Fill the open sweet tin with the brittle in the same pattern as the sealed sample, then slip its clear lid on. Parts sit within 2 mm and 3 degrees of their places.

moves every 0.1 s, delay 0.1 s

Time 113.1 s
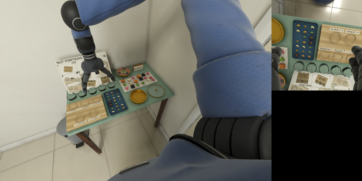C548 R442615366499600500412499452152t500408677i515590678m485590678e544493386

R500499498
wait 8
R499498499500501500500t500501500i500499500m500499500
R499498499500504500500t500509500i500491500m500491500
R499499499500508500500t500512500i500488500m500488500
R500499498501511500500t500511499i500489499m500489499
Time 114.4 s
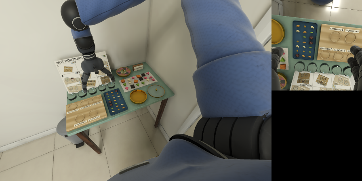C548 R442615366499600500410499455148t500414677i515584679m485584679e544493386

R500499498501513499500t500508499i500490499m500490499
R500499498500513499500t500507500i500489500m500489500
R499499498500512500500t500506500i500488500m500488500
R499499499500510500500t500506500i500488500m500488500
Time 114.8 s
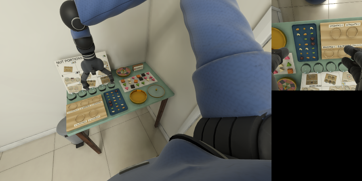C548 R442615366500600500403500475119t500426677i515568678m485568678e543494387

R500499499500508500500t500507500i500488500m500488500e500501500
Rt500508500i500488500m500488500
R499498498t500508500i500488500m500488500
Rt500509500i500488498m500488498
